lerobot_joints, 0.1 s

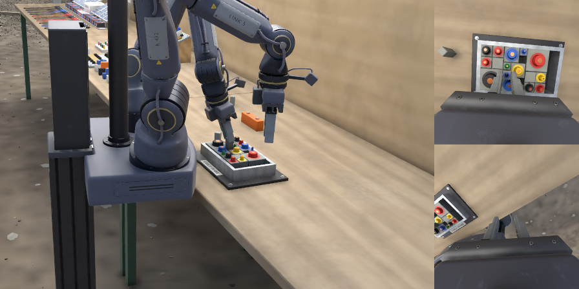R joints 18 -9 4 122 -21 63 13, 290 -323 1082, 0 0 -100, -30 -95 0, 33. L joints -39 35 3 137 -78 32 123, 312 54 941, 33 5 -94, 16 -99 0, 18. Torso joints 576. Base. Camera -195 -1515 1534, 27 90 -35, 96 -27 5
{"right_j1.pos": 17.5, "right_j2.pos": -8.9, "right_j3.pos": 4.2, "right_j4.pos": 122.3, "right_j5.pos": -21.1, "right_j6.pos": 63.3, "right_j7.pos": 13.0, "right_grip.pos": 30, "left_j1.pos": -39.1, "left_j2.pos": 34.7, "left_j3.pos": 2.9, "left_j4.pos": 137.3, "left_j5.pos": -77.9, "left_j6.pos": 32.5, "left_j7.pos": 123.0, "left_grip.pos": 17, "t1.pos": 575.6, "forward.pos": 0.0, "left.pos": 0.0, "turn_left.pos": 0.0}

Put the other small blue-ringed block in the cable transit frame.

{"right_j1.pos": 17.5, "right_j2.pos": -8.9, "right_j3.pos": 4.2, "right_j4.pos": 122.3, "right_j5.pos": -21.1, "right_j6.pos": 63.3, "right_j7.pos": 13.0, "right_grip.pos": 30, "left_j1.pos": -39.5, "left_j2.pos": 36.0, "left_j3.pos": 2.2, "left_j4.pos": 137.4, "left_j5.pos": -80.1, "left_j6.pos": 32.0, "left_j7.pos": 125.3, "left_grip.pos": 8, "t1.pos": 575.6, "forward.pos": 0.1, "left.pos": 0.0, "turn_left.pos": 0.0}
